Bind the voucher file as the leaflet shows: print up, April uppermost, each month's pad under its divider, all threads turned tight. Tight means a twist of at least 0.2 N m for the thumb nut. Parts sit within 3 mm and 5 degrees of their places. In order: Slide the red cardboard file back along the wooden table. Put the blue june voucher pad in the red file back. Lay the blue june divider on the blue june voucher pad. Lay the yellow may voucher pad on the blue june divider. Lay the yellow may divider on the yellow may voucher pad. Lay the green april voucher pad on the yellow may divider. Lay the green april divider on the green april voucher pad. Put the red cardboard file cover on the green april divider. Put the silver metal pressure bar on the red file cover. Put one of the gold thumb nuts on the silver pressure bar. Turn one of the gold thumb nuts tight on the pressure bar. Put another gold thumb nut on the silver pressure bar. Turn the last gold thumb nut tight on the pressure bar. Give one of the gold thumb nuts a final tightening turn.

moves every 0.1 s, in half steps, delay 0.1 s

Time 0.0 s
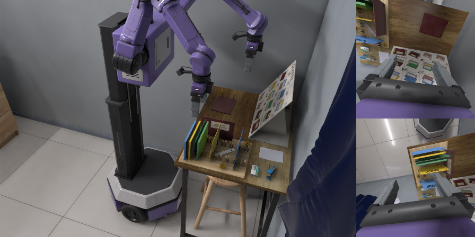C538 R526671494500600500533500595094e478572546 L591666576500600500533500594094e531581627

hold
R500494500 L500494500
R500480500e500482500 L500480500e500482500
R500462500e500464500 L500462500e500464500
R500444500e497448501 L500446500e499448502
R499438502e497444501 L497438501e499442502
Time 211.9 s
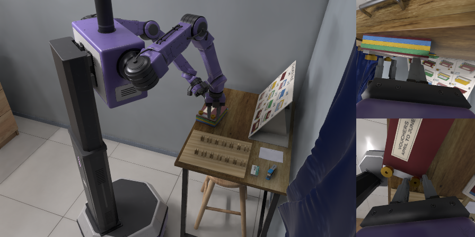C538 R551731561500600500599500515036e519604535 L555732593560549437573499569000e468641623

R500502500500348500500
R499502502500346500500
R502502501500346500500e538504459
R502502501499346502500
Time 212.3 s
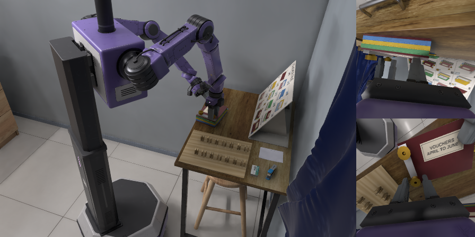C538 R551731561500600500562500578036e525603530 L555732593560549437573499569000e468641623

R502502501499348502500
R502500501500348500500
R502500501500348500500
R502500501500346500500e538518450
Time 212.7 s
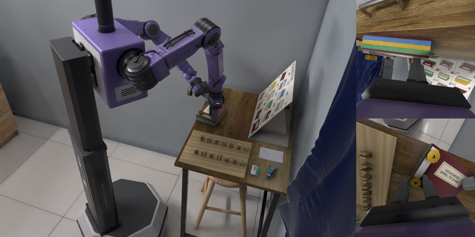C538 R551731561500600500471500596036e531605524 L555732593560549437573499569000e468641623

R502502501500346500500
R502502501500346500500
R504502502500348500500
R502502501499348502500
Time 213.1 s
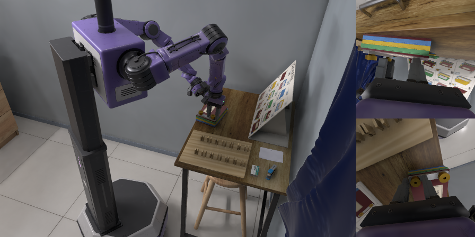C538 R551731561500600500409500541036e536608516 L555732593560549437573499569000e468641623

R502500501500348500500e529532450
R502502501500346500500
R502502501502346501500
R502502501500346500500
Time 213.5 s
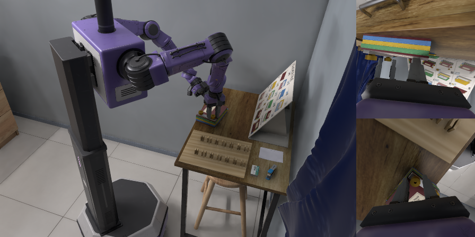C538 R551731561500600500409500458036e541612508 L555732593560549437573499569000e468641623

R502500501500346500500e517532459
R502500501500346500500
R502502501500348500500
R504502502500348500500e510530469
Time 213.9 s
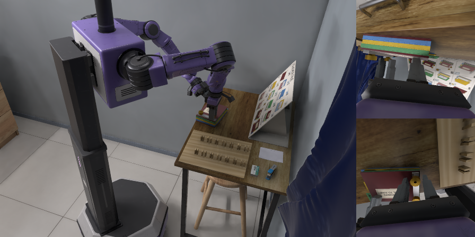C538 R551731561500600500473500404036e544618502 L555732593560549437573499569000e468641623

R502502501502346501500
R502502501502346501500
R502502501500354500500e506528476
R502502501500394500500
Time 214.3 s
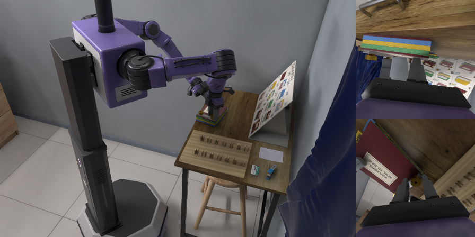C538 R551731561500600500555500416036e545622497 L555732593560549437573499569000e468641623

R502502501500440500500
hold
hold
hold
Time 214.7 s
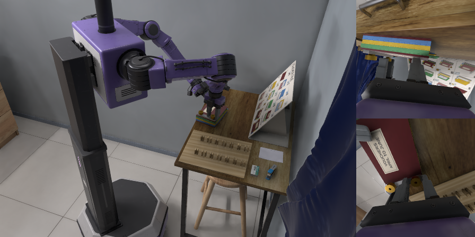C538 R551732561500600500581500441036e546625495 L555732593560549437573499569000e468641623

hold
R502500501500548500464
R502500501500596500500
R502500501500634500500e496478520
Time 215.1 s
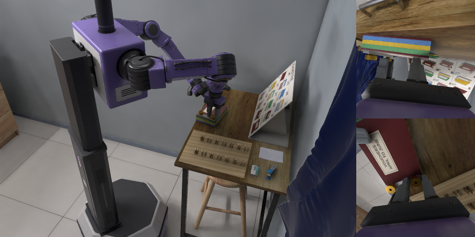C538 R551732561500600500573500432025e546625495 L555732593560549437573499569000e468641623

R501500503499648502500
R502500501499652502500
R502500501500654500500e491472529
R502500501498654499500
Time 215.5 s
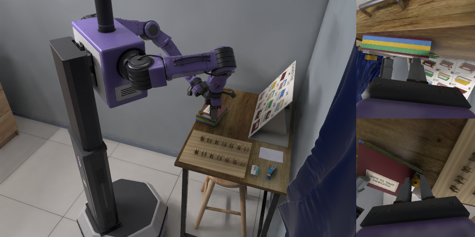C538 R551732561500600500512500401025e545621499 L555732593560549437573499569000e468641623

R502500501498654499500
R502500501498654499500e485470537
R502500501498654499500
R502500501500654500500
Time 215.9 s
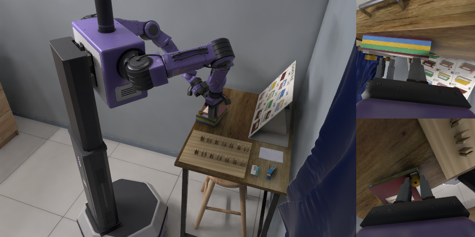C538 R551732561500600500426500433025e543616504 L555732593560549437573499569000e468641623

R503500499500654500500
R503500499500654500500e478474542
R503500499500654500500
R503500499499654502500
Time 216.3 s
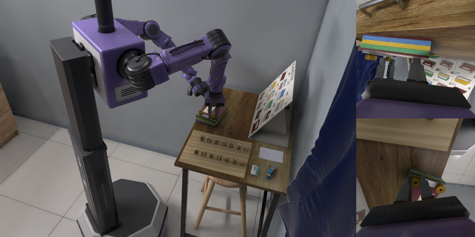C538 R551732561500600500401500513025e539610511 L555732593560549437573499569000e468641623

R503500499499654502500
R503500499497654501500
R503500499498654499500
R503500499498654499500e466484543
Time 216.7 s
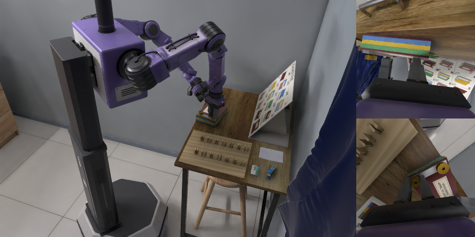C538 R551732561500600500445500583025e535607519 L555732593560549437573499569000e468641623

R503500499498654499500
R503500499498654499500
R503500499498652499500
R503500499498652499500
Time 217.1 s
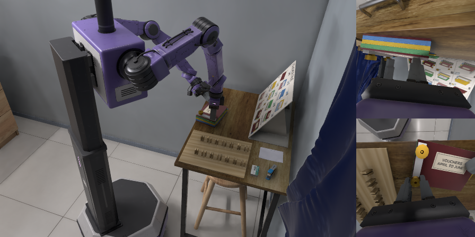C538 R551732561499600500527500596025e529604525 L555732593560549437573499569000e468641623

R504500500498654499500
R504500500498654499500
R504500500498654499500e466500534
R504500502498652499500
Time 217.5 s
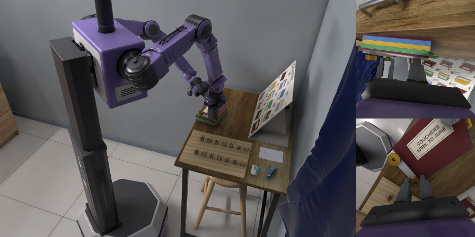C538 R551732561500600500591500542025e523604532 L555732593560549437573499569000e468641623

R504500502498646499500
R504500502500606500500
R504500502500560500500
hold
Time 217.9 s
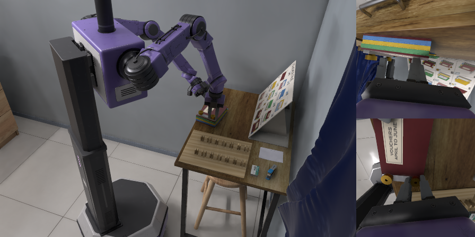C538 R551732561500600500597500476025e518604537 L555732593560549437573499569000e468641623

L498514499
hold
L498512499
R504500502500474500511
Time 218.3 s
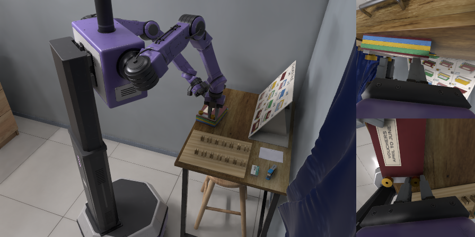C538 R551732561500600500594500465025e518604537 L555732593560548437573499569000e468641623

R504500502500430500500
R502500501500390500500
R500502500500364500500
R500502500500354500500
